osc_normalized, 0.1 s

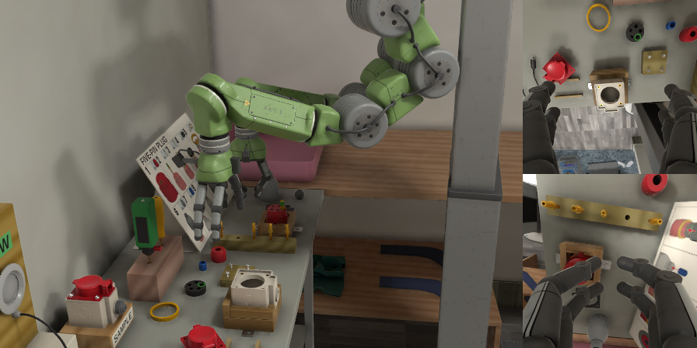R 430 14 912, -1 0 -100, 96 27 -1, 17, tips 18 -17 147, 18 16 146, -18 16 146, -18 -16 146. L 377 374 1007, 0 0 -100, 0 -100 0, 126, tips 18 74 147, 18 -74 147, -18 -74 147, -18 74 147. Base. Camera -68 1493 1582, 28 -89 -37, -96 -28 -4

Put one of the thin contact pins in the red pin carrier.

[0.086, 0.091, -0.018, 0.001, -0.002, -0.023, 0.72, 0.000, 0.000, 0.000, 0.000, 0.000, 0.000, 0.000, 0.000, 0.000, 0.000, 0.000, 0.000, 0.000, 0.000, 0.000, 0.000, 0.000, 0.000, -1.00, 0.000, 0.000, 0.000, 0.000, 0.000, 0.000, 0.000, 0.000, 0.000, 0.000, 0.000, 0.000, 0.000, 0.000, 0.000]
